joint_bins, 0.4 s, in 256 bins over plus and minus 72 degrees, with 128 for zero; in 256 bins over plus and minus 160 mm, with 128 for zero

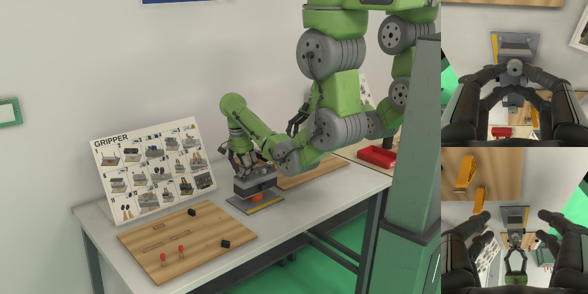R joints 21 -22 50 86 138 161 -72, 416 -205 190, 6 45 -89, -99 13 0, 72, tips 19 -44 146, 18 44 146, -18 44 146, -18 -44 146. L joints -12 -14 47 75 141 136 -43, 452 70 143, -2 -20 -98, 99 -12 0, 19, tips 19 18 147, 18 -18 147, -18 -6 142, -18 6 143. Torso joints 824. Base. Camera -383 977 762, 67 -63 -40, -69 -72 -2

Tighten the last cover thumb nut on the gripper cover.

128 128 128 128 128 128 128 146 128 128 128 128 128 128 128 128 128 128 128 128 125 128 150 96 112 140 33 8 128 128 128 128 128 128 128 128 128 128 128 128 128 128 128 128
